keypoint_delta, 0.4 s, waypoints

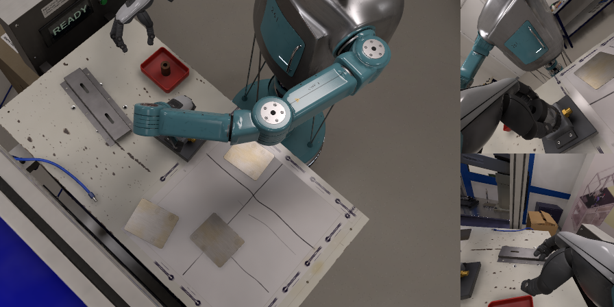R -166 1147 729, 14 88 -45, -95 0 -30, 56, tips 15 12 125, 21 82 126, 4 82 125. L -41 1212 530, 0 100 1, -53 0 -85, 43, tips 16 -18 124, 22 -76 125, 3 -75 125. Base. Camera 1324, 7 94 34, 100 -8 0

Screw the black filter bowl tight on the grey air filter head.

R500500500504500503496499499t500499500i500500500m500500500 L500500500501500494499500506t500503500i500497500m500498500 B500500500
